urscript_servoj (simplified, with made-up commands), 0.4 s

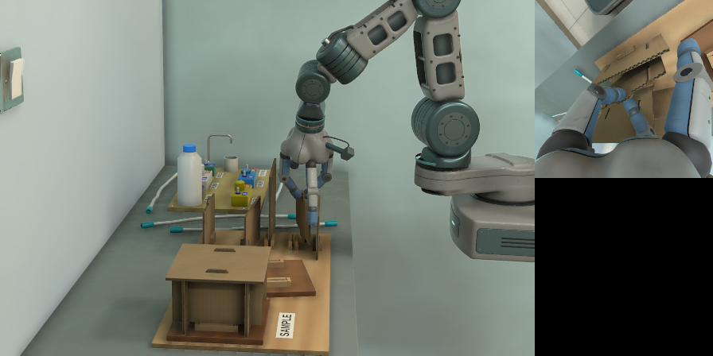R joints -28 13 2 134 23 41 -16, 492 49 131, 9 -28 -96, 96 29 1, 0, tips 0 -9 156, 109 0 150, 0 9 157, -109 0 150. Torso joints 585. Base. Camera 333 1872 651, 12 -96 -26, -99 -13 1
servoj([-0.4959, 0.2205, 0.0303, 2.3464, 0.4006, 0.7133, -0.2861])
rq_move(255)
set_thumb([0.000, -0.009, 0.156])
set_index([0.109, 0.000, 0.150])
set_middle([0.000, 0.009, 0.157])
set_ring([-0.109, 0.000, 0.150])
set_torso([0.585])
set_base([0.000, 0.000, 0.0000])

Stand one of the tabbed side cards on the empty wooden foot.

servoj([-0.5365, 0.1717, -0.0976, 2.2308, 0.4638, 0.9212, -0.5151])
set_thumb([0.000, 0.012, 0.142])
set_index([0.098, 0.000, 0.156])
set_middle([0.000, -0.024, 0.132])
set_ring([-0.098, 0.000, 0.156])
set_base([0.000, 0.000, -0.0001])
